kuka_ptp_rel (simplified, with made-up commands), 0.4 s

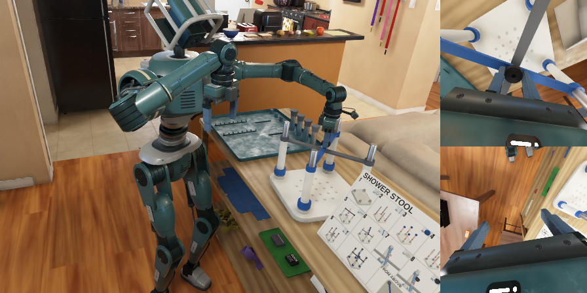R joints 106 43 -70 109 -67 115 -108, 377 -178 479, 0 0 -100, 0 100 0, 110. L joints 90 50 -91 80 89 -89 -135, 533 329 265, 0 1 -100, 27 -96 -1, 36. Torso joints 488. Base. Camera 962 -927 909, -54 69 -48, 78 63 4

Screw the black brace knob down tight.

R: PTP_REL {A1 -0.03, A2 0.05, A3 0.00, A4 0.05, A5 -0.02, A6 -0.02, A7 -0.02}
L: PTP_REL {A1 -0.36, A2 -0.20, A3 0.54, A4 -0.31, A5 -0.31, A6 -0.29, A7 -23.43}
L: GRIP(29.2)
